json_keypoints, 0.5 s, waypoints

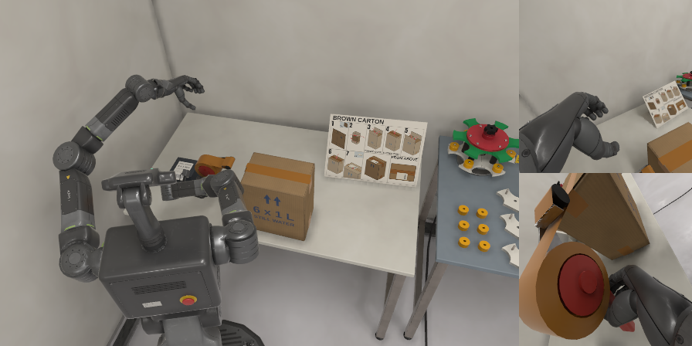R 594 -95 913, 91 -30 -28, -40 -78 -48, 16, tips 11 29 124, 21 60 125, 5 61 126, -13 60 121, -29 59 109. L 579 -116 1342, 3 -53 -85, -84 45 -31, 58, tips 15 -11 125, 21 -83 125, 4 -83 125, -12 -84 121, -26 -82 111. Base. Camera -660 -279 2228, 69 -2 -73, -10 -99 -7
{"right": {"points": [484.7, -59.9, 946.6, 601.4, -81.3, 921.3, 586.8, -109.5, 903.8], "thumb": [10.8, 29.2, 123.9], "index": [21.3, 60.4, 125.2], "middle": [4.6, 60.5, 125.7], "ring": [-13.0, 60.4, 121.4], "little": [-28.8, 59.5, 108.9]}, "left": {"points": [575.3, -53.4, 1443.9, 546.5, -99.1, 1329.9, 611.7, -133.8, 1353.7], "thumb": [15.0, -10.6, 124.6], "index": [20.9, -83.4, 125.3], "middle": [4.4, -83.0, 125.0], "ring": [-12.4, -83.8, 121.2], "little": [-26.4, -82.5, 110.9]}, "base": [0.0, 0.0, 0.000]}

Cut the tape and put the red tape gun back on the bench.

{"right": {"points": [483.6, -70.9, 951.6, 597.5, -93.7, 920.0, 589.4, -108.0, 907.6], "thumb": [11.9, 57.0, 112.9], "index": [20.8, 46.1, 119.2], "middle": [4.9, 51.6, 122.1], "ring": [-12.2, 54.0, 119.4], "little": [-28.1, 57.8, 108.6]}, "left": {"points": [575.5, -53.7, 1444.3, 546.3, -99.1, 1330.3, 611.2, -134.0, 1353.9], "thumb": [15.5, -11.0, 123.9], "index": [20.8, -82.7, 125.3], "middle": [4.4, -82.3, 125.0], "ring": [-12.8, -83.4, 121.1], "little": [-27.8, -86.2, 109.3]}, "base": [-0.1, 0.1, 0.000]}
